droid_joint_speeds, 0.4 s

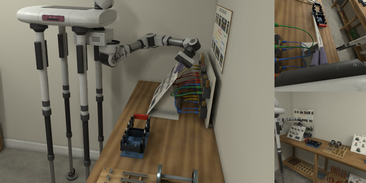R joints -55 103 86 92 28 88 41, 681 -69 255, -41 -63 -66, -86 2 51, 3. Torso joints 690. Base. Camera 688 -1588 717, -15 92 -37, 98 17 4

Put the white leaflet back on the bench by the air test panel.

[0.11, 0.00, 0.03, -0.20, 0.03, 0.06, 0.02, 1.00, 0.000, 0.000, 0.000, 0.000]
